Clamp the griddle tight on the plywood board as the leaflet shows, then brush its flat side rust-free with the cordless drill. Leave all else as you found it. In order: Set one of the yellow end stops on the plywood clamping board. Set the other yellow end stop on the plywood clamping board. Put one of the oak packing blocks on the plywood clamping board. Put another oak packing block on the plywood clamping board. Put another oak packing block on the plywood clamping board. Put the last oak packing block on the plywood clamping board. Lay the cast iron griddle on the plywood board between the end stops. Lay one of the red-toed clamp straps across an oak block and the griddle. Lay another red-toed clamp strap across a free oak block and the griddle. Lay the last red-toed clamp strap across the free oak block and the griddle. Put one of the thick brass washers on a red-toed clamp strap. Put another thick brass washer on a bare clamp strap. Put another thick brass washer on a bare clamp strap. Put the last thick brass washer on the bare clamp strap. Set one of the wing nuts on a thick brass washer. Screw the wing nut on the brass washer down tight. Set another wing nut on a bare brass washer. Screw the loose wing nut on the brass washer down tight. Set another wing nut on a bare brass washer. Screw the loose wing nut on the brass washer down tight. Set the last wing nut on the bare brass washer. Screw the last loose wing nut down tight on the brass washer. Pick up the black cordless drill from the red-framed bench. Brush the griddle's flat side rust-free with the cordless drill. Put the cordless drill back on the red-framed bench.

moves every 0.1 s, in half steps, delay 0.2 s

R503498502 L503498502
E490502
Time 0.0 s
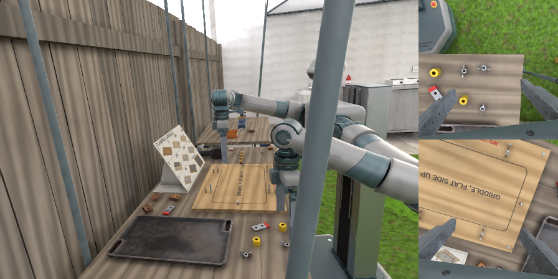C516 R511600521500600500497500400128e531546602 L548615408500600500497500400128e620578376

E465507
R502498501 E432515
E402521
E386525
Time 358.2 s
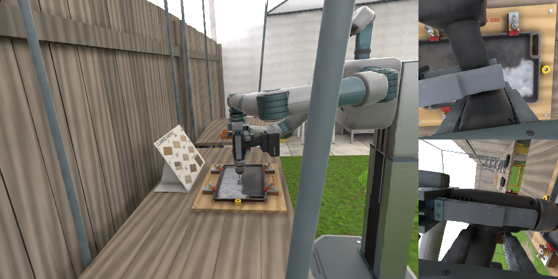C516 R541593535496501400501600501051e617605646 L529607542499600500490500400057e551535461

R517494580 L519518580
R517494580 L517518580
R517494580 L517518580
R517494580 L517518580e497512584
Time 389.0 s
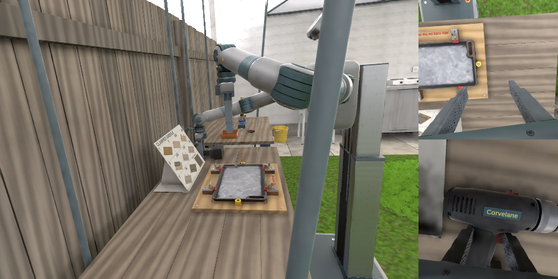C516 R478648665503600500519500598051e561564669 L516559481500600500490500400082e555517409

hold
hold
R504494499500500502534
hold
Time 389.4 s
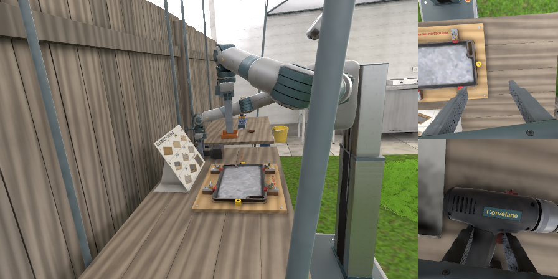C516 R478649665503600500519500598051e561564669 L516559481500600500490500400082e555517409

hold
hold
hold
hold
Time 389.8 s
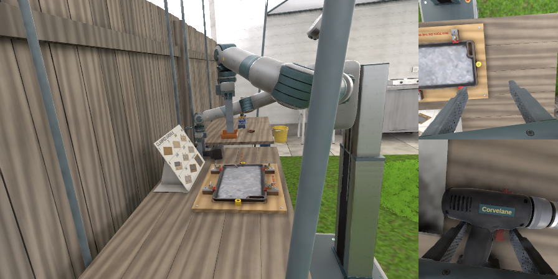C516 R479647665502600500519500598085e561564670 L516559480500600500490500400082e555516409

hold
R504484501501500504500
R504464501501502506500
R505436503
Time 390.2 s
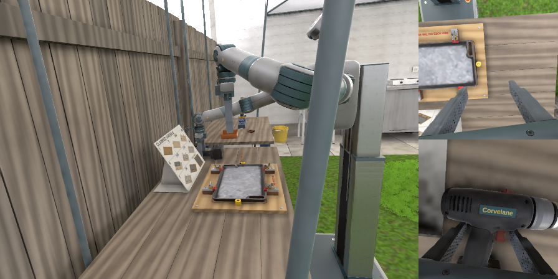C516 R478648665503600500519500598085e561564669 L516559481500600500490500400082e554517409

R504412501
R504398501
R506392499
R520392496
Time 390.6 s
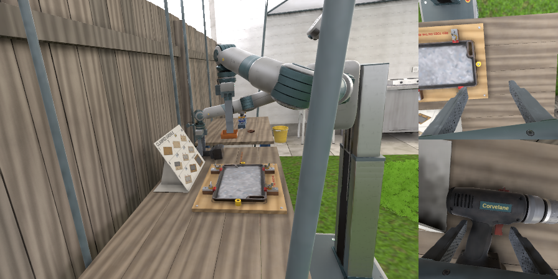C516 R479638665500600501520499598085e564560675 L516559481500600500490500400082e555517409

R539396493
R563406491
R581416487
R583430487
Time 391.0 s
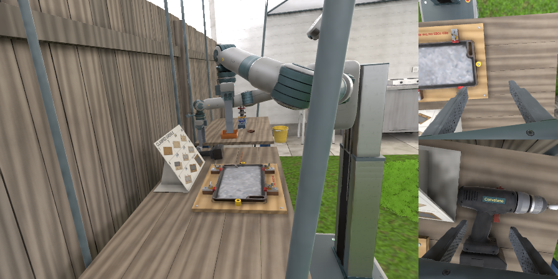C516 R482622664500600501520499598085e567553682 L516559480500600500490500400082e554517409

R573442489
R551462491
R531480494
hold
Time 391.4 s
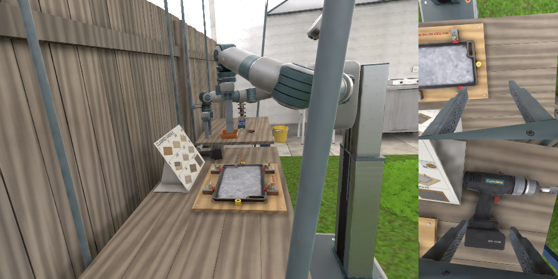C516 R493612663499600501520499598085e574550689 L516559481500600500490500400082e555517409

hold
hold
hold
hold
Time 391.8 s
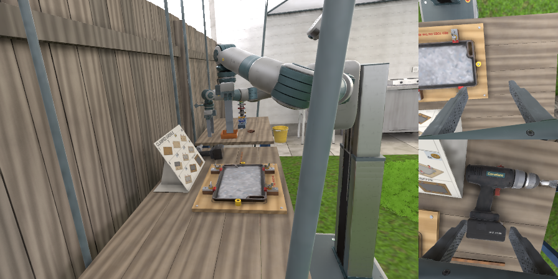C516 R496610662500600500520500598085e576550691 L516559481500600500490500400082e554517409

hold
R500498500
R498498500
hold
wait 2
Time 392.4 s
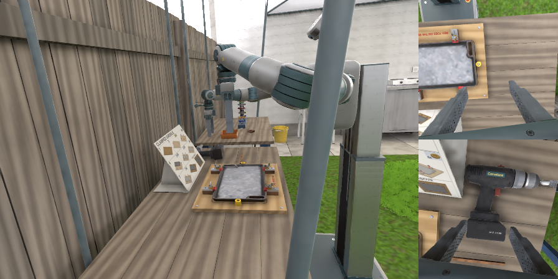C516 R496610662500600500520500598085e576550691 L516559481500600500490500400082e554517409

hold
hold
hold
hold
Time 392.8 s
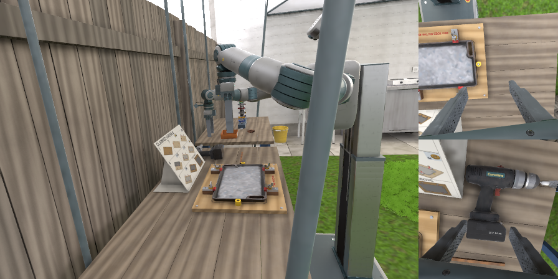C516 R496610662500600500520500598085e576550691 L516559481500600500490500400082e554517409

hold
hold
hold
hold
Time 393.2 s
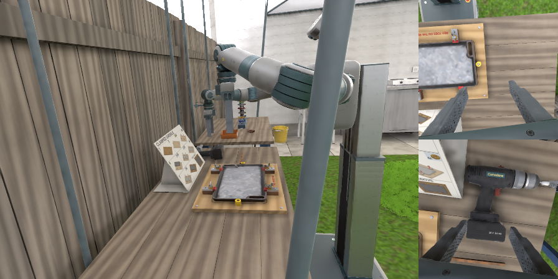C516 R496610662500600500520500598085e576550691 L516559481500600500490500400082e554517409

done
